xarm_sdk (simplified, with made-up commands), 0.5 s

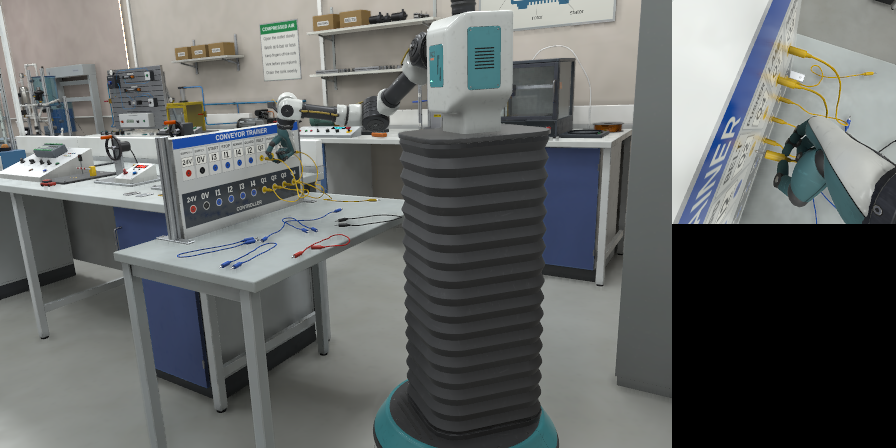R 452 -628 984, 67 6 -74, -64 -47 -61, 1, tips 17 35 106, 19 56 108, 7 45 62, -10 43 56, -22 42 51. Base. Camera 715 1433 1256, -23 -94 -25, -97 25 -6
arm.set_servo_cartesian([452.2, -628.4, 984.3, -140.5, -16.2, -66.5])
arm.set_gripper_position(7)
arm.move_thumb(17.3, 34.9, 106.4)
arm.move_index(18.5, 56.1, 107.9)
arm.move_middle(6.5, 45.2, 62.1)
arm.move_ring(-9.9, 42.6, 55.6)
arm.move_little(-22.0, 42.0, 50.8)
base.move(0.0, 0.0, 0.0)

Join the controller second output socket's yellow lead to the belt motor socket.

arm.set_servo_cartesian([454.3, -634.3, 984.3, -140.5, -16.2, -66.5])
arm.set_gripper_position(0)
arm.move_thumb(17.6, 40.9, 103.4)
arm.move_index(19.6, 50.1, 105.0)
arm.move_middle(6.6, 44.4, 62.6)
arm.move_ring(-10.2, 42.4, 55.8)
arm.move_little(-21.6, 42.0, 50.7)
